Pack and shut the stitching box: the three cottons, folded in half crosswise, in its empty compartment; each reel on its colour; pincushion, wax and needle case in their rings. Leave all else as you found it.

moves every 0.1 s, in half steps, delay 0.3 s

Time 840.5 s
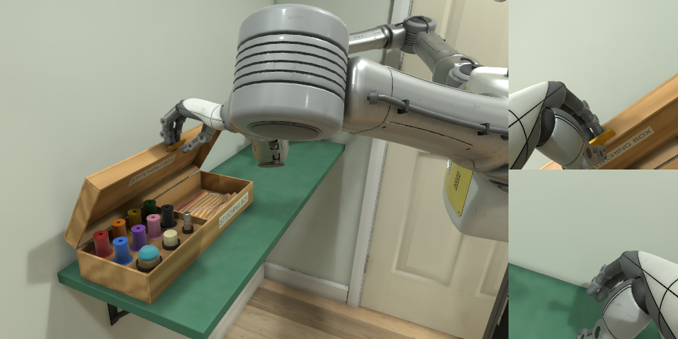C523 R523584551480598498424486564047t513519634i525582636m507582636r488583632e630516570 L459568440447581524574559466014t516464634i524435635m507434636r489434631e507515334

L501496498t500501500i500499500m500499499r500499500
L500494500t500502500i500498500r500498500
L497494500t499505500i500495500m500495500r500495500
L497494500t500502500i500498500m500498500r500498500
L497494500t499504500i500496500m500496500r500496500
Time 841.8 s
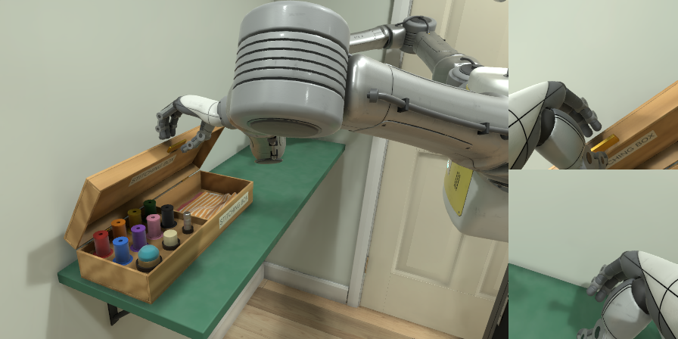C523 R523584551480598498424486564047t513519634i525582636m507582636r488583632e630516570 L458566441447581524574558466031t515473634i524425635m507425635r489425631e507514334

L500502500
L497510500
L493514500t500499500r500501500
L492518501t500499500i500501500
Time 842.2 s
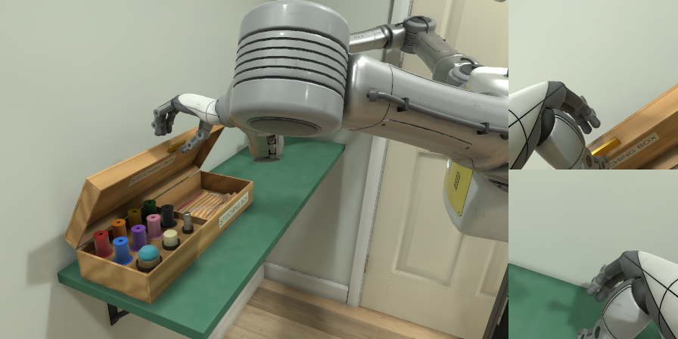C523 R523584551480598498424486564047t513519634i525582636m507582636r488583632e630516570 L457566441447581524574558466043t514479634i525420635m507419635r489418631e506514335

L493518502t500498500m500501500e493510510
L496514502502500501500t500497500r500502500e494508511
L497508500t500492499i500503500m499502500
Lt500499500i501500500m499500500
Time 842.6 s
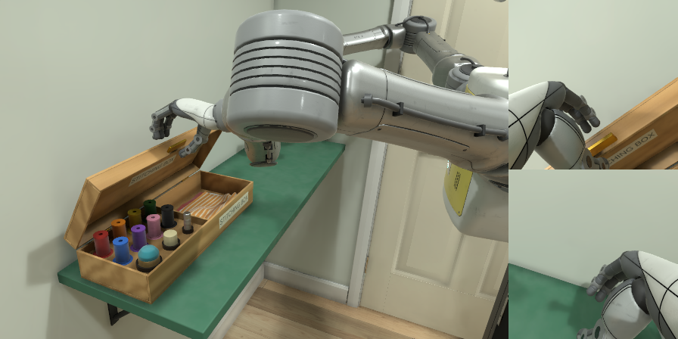C523 R523584551480598498424486564047t513519634i525582636m507582636r488583632e630516570 L455569442447581524574558466043t514479634i525420635m507419635r489419631e505517336

L500500497t500502500i500501500m500501500
hold
hold
L506500495t500499500i500501500m500501500r500501500
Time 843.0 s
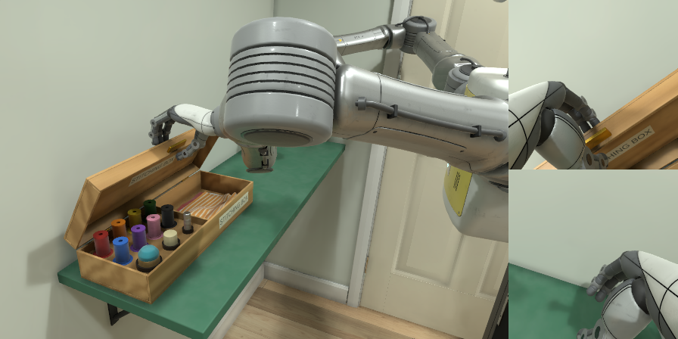C523 R523584551480598498424486564047t513519634i525582636m507582636r488583632e630516570 L454571442446581524573559466037t514475634i525421635m506420635r489420631e505518337

L512502494t500497500i500501500
L516504492t500493499i500504499m500501500
L520504490t500501500i501500500
L521506489i500499500
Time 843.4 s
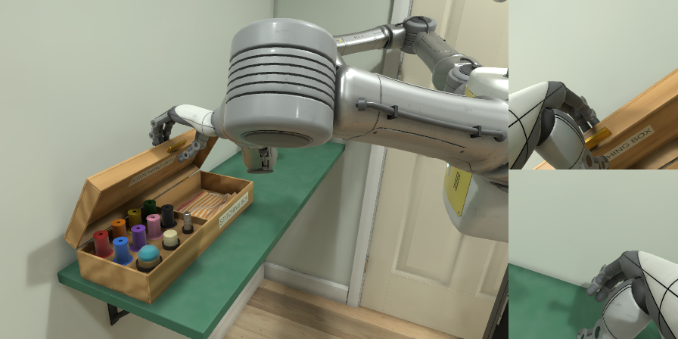C523 R523584551480598498424486564047t513519634i525582636m507582636r488583632e630516570 L455571442446581524573559466037t514476634i525422635m507422635r489421631e505518336

L521508489
L521510489
L521510489
L521510489e500502500
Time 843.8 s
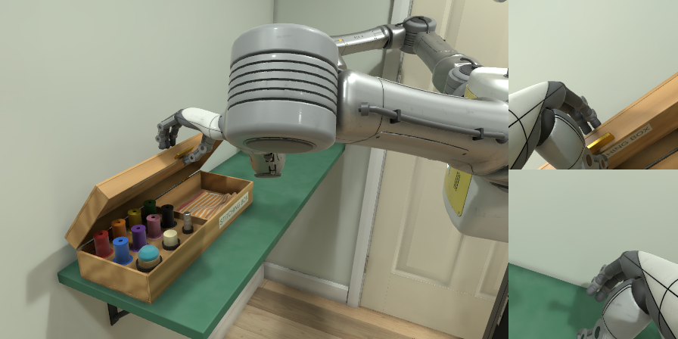C523 R523584551480598498424486564047t513519634i525582636m507582636r488583632e630516570 L459573440446581525573559467037t514476634i525423635m507422635r489421631e505519334

L520510490
L520510490
L520512490
L518512489
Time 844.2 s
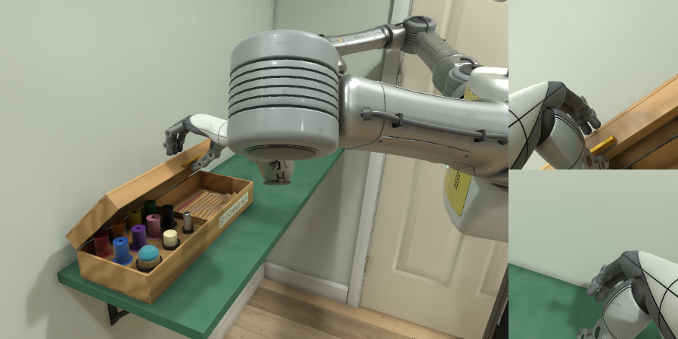C523 R523584551480598498424486564047t513519634i525582636m507582636r488583632e630515570 L464575438446581525573559466038t514477634i525423635m507422635r489421631e505520333

L518514489
L517514491
L519514492
L519514492t500499500
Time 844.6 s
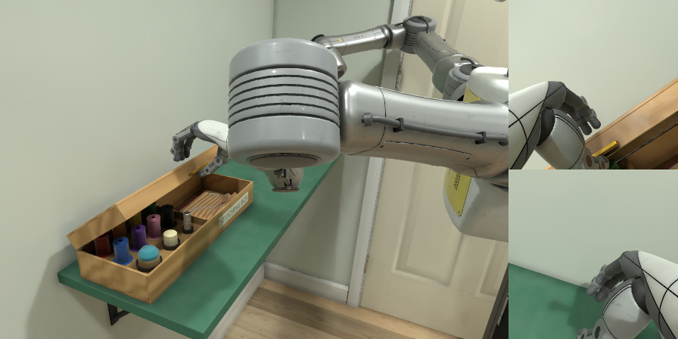C523 R523584551481598498424486564047t513519634i525582636m507582636r488583632e630516570 L467578436446581525573559466038t514477634i525423635m507422635r489421631e505522332

L516516492i500499500m500499500e498510503
L514520491502500504500e496514502
L513520493504500508500
L513522493504500508500
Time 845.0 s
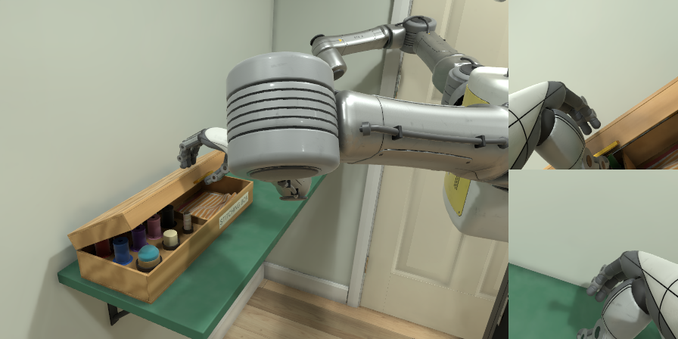C523 R523584551480598498424486564047t513519634i525582636m507582636r488583632e630516570 L471582435446581525573559467038t514477634i525422635m507422635r489421631e505525332

L513522493504500508500t500500501r500499500
L512522494504500511500
L512522494504500511500t500501500i500499500m500499500
L509524494504500508500t500500499
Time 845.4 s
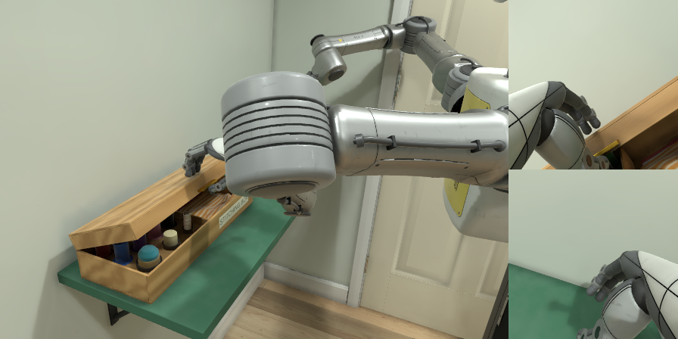C523 R523584551480598498424486564047t513519634i525582636m507582636r488583632e630516570 L473587434442577527570564468039t514477634i525422635m507421635r489421631e504530332

L509524494504500508500e494526508
L509524494504500508500r500499500
L509524494504500508500i500499500m500499500
L508522496504500508500
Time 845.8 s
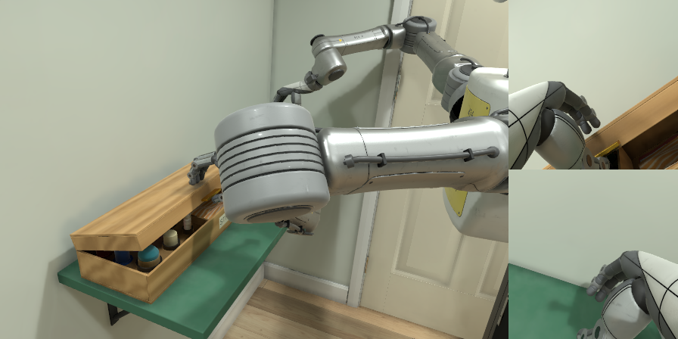C523 R523584551480598498424486564047t513519634i525582636m507582636r488583632e630516570 L475592433436572529565570470042t514479634i525421635m507421635r489420631e503537333

L506520495504500508500r500499500
L505518496504500508500
L505518496504500508500t500500499
L504516498502500507500t500500499e496514512
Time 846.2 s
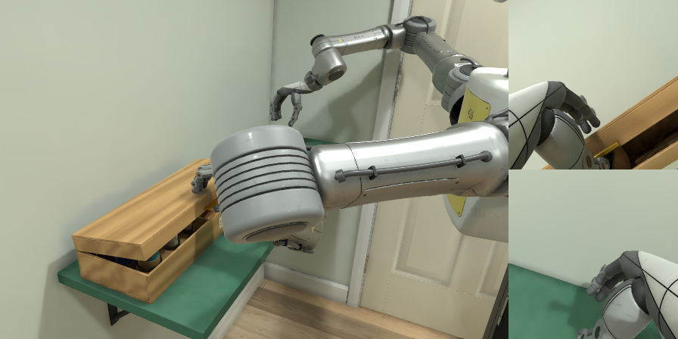C523 R523584551480598498424486564047t513519634i525582636m507582636r488583632e630516570 L476596432432567531561574472043t514479634i525420635m507420635r489419631e502544334

L504514498502500504500t500499500
L504510498502500504500
L502510497502500504500
hold
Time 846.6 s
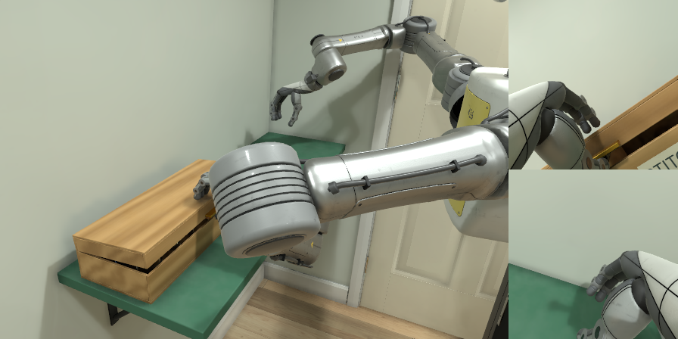C523 R523584551480598498424486564047t513519634i525582636m507582636r488583632e630515570 L477600432429563532557578474044t514480633i525420635m507420635r489419631e501548336

hold
hold
hold
L501500498
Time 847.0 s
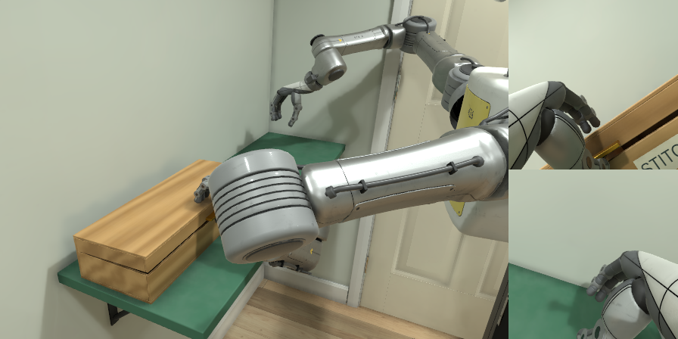C523 R523584551480598498424486564047t513519634i525582636m507582636r488583632e630516570 L477601432428561533556579474044t514480634i525420635m507420635r489419631e501549337

L501502498
L502504497
L502504497t500498500
hold
L501502498
L501502498
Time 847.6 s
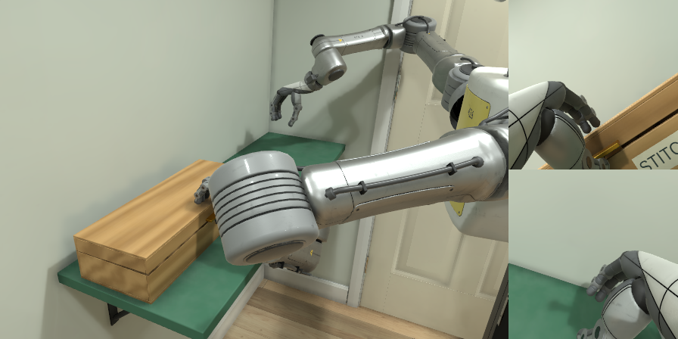C523 R523584551480598498424486564047t513519634i525582636m507582636r488583632e630516570 L477603432428561533556579474044t514480634i525420635m507420635r489419631e501550337

L501502498
hold
L502500497t500498500
hold
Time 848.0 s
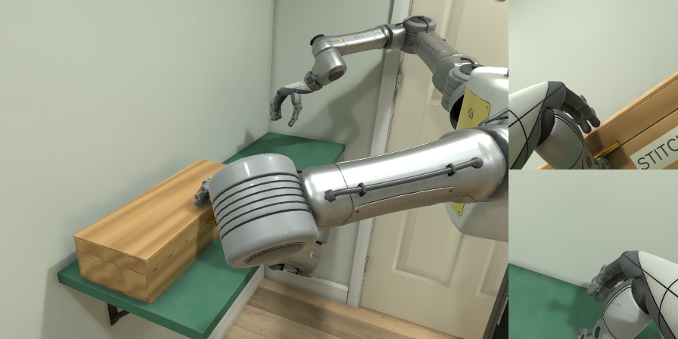C523 R523584551480598498424486564047t513519634i525582636m507582636r488583632e630516570 L477603432428561533556579474043t514479634i525420635m507420635r489419631e501551337

L501500498
hold
hold
L504500498t500501500i500498500m500498500r500498500
hold
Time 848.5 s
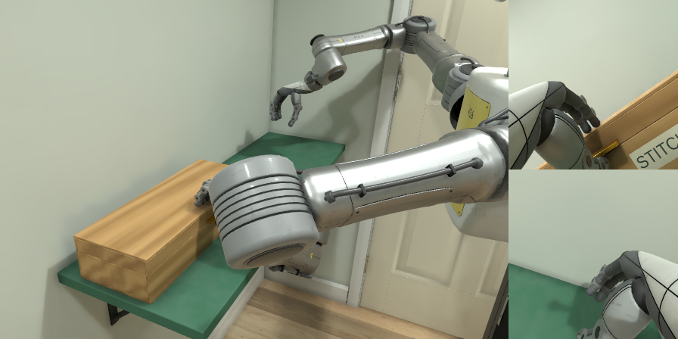C523 R523584551480598498424486564047t513519634i525582636m507582636r488583632e630516570 L477604432428561533556579474042t514478634i525420635m507420635r489419631e501551337

L506500495t499505500i500495500m500495500r500495500
L509498494t500502500i500499500m500499500r500499500
L516498492t499505500i500497500m500497500r500497500
L521498489t500502500i500499500m500499500r500499500
L521496489t499505500i500496500m500496500r500496500e501502498
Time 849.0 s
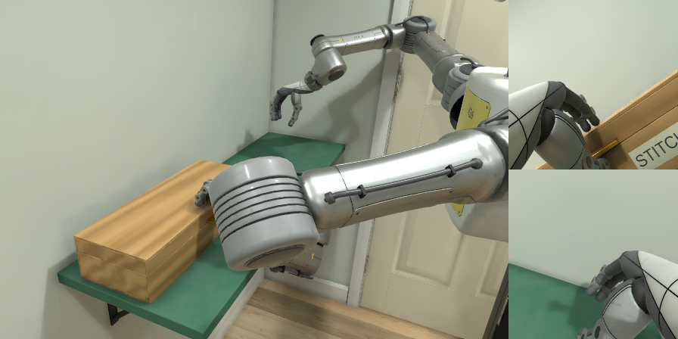C523 R523584551480598498424486564047t513519634i525582636m507582636r488583632e630516570 L478604431428561533556579474049t513481634i525416635m507416635r489415631e502552336

L517492491t500501500i500499500m500499500r500499500e500496500
L516484492500500497500t499504500i500496500m500496500r500496500e500486497
L516478492496500492500t500501500i500499500m500499500r500499500
L511468496493500487500t499504500i500496500m500496500r500496500
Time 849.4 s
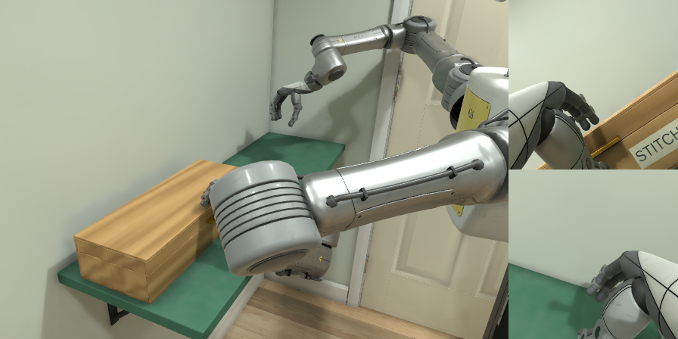C523 R523584551480598498424486564047t513519634i525582636m507582636r488583632e630515570 L482603430428561533556579474056t513485634i525413635m507413635r488412631e502552336

L503460500492500481500t500501500i500499500m500499500r500499500
L500458500491502478500t499504500i500496500m500496500r500496500
L500458500490502477500t500501500i500499500m500499500r500499500e509432484
L497458500490500477500t499504500i500496500m500496500r500496500
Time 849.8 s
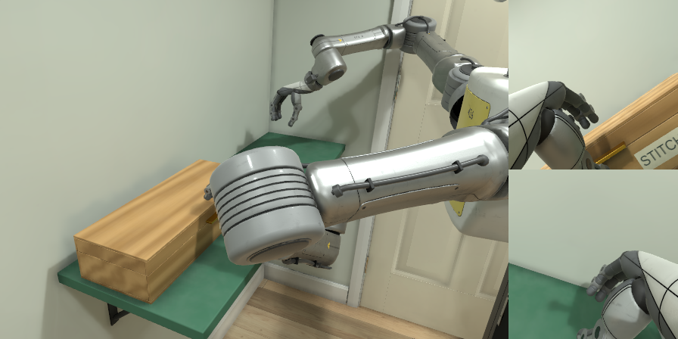C523 R523584551480598498424486564047t513519634i525582636m507582636r488583632e630516570 L484597429434569530563572471062t512488634i525410635m507410635r488409631e503545333

L496458502489500479500t500502500i500498500m500498500r500498500
L495460504489500479500t499505499i500495500m500496500r500496500
L495462504490500477500t500502499i500498500m500498500r500498500
L492462504491500478500t500503500i500497500m500497500r500497500e515436497
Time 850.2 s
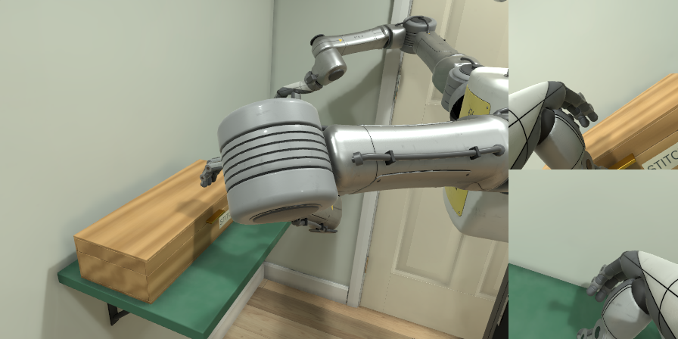C523 R523584551480598498424486564047t513519634i525582636m507582636r488583632e630516570 L484590429447581524574558466069t512492634i525407635m507406635r488406631e505531330

L492460504491500478500t500501500i500499500m500499500r500499500
L492460504490500477500t500502500i500498500m500498500r500498500
L495464504489500479500t500501500i500499500
L493468502491500483500t500502500i500498500m500498500r500498500
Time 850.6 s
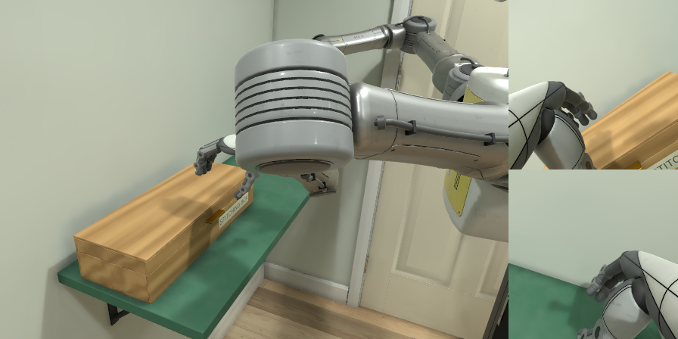C523 R523584551480598498424486564047t513519634i525582636m507582636r488583632e630516570 L482582430462591518582542462075t511495634i525403635m507403635r488403631e508518328

L496472502494500485500
L497480500496500489500
L500486500498500493500
hold
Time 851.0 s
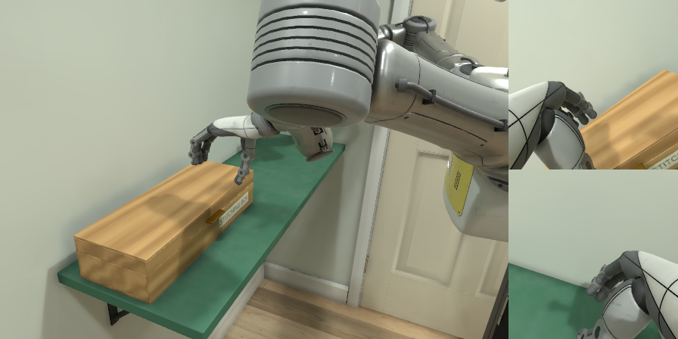C523 R523584551480598498424486564047t513519634i525582636m507582636r488583632e630516570 L481576431475596512587528459079t511497634i525401635m507401635r488401631e511508329

hold
hold
hold
hold
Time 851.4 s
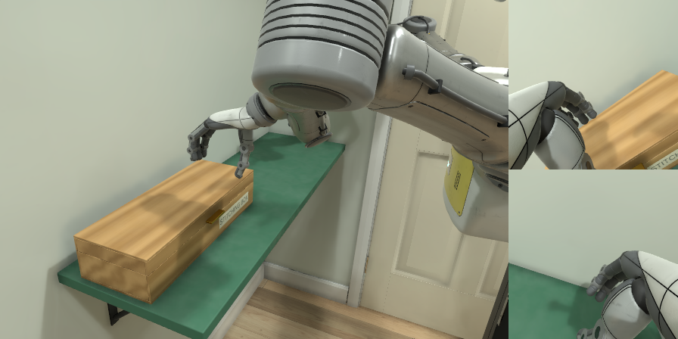C523 R523584551480598498424486564047t513519634i525582636m507582636r488583632e630516570 L481575431478597511588524459079t511497634i525401635m507401635r488401631e512506329

L501500498
hold
hold
hold
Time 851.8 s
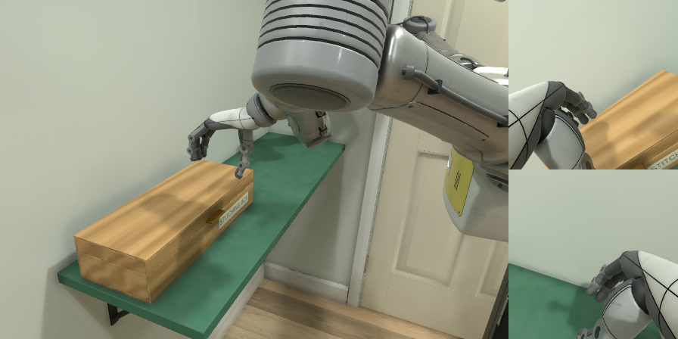C523 R523584551480598498424486564047t513519634i525582636m507582636r488583632e630516570 L481575431478597511588524459079t511497634i525401635m507401635r488401631e512506329

hold
hold
hold
hold
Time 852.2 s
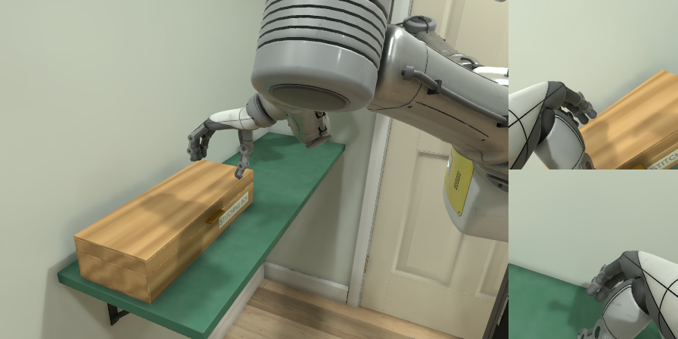C523 R523584551480598498424486564047t513519634i525582636m507582636r488583632e630516570 L481575431478597511588524459079t511497634i525401635m507401635r488401631e512506329

done
